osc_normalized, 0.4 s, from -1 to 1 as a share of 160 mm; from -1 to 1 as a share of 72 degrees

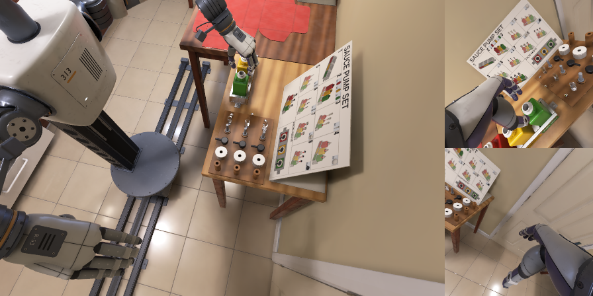R 431 -396 1194, 0 0 -100, 100 0 0, 96, tips 15 -12 123, 21 106 124, 4 106 125, -13 107 122, -28 104 102. L 571 215 1012, 6 -1 -100, -96 26 -6, 45, tips 15 -15 125, 23 -80 127, 6 -70 123, -10 -40 66, -21 -39 59. Base. Camera 656 -356 1626, -12 38 -92, 97 23 -3

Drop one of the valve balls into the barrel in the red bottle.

[0.000, 0.000, 0.000, 0.000, 0.000, 0.000, -1.00, 0.000, 0.000, 0.000, 0.000, 0.000, 0.000, 0.000, 0.000, 0.000, 0.000, 0.000, 0.000, 0.000, 0.000, 0.000, 0.000, 0.000, 0.000, 0.000, 0.000, 0.000, -0.46, -0.001, 0.113, -0.013, -0.032, -0.100, -0.020, 0.005, 0.098, -0.217, 0.000, 0.000, 0.000, 0.000, 0.000, 0.000, 0.000, 0.000, 0.000]
